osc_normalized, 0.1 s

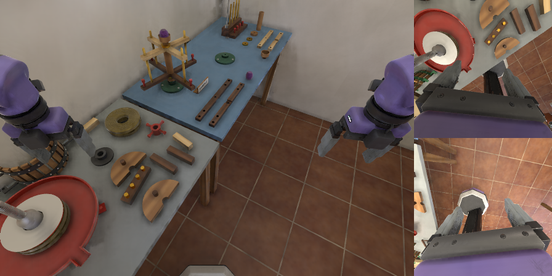R 390 -329 362, 0 0 -100, -17 -99 0, 94. L 390 332 362, 0 -1 -100, 18 -98 1, 94. Base. Head 0 52. Camera 126 0 756, 62 0 -79, 0 -100 0

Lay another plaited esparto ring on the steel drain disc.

[0.000, 0.000, 0.000, 0.000, 0.000, 0.000, -1.00, 0.000, 0.000, 0.000, 0.000, 0.000, 0.000, -1.00, 0.044, 0.000, 0.024, 0.000, 0.000]
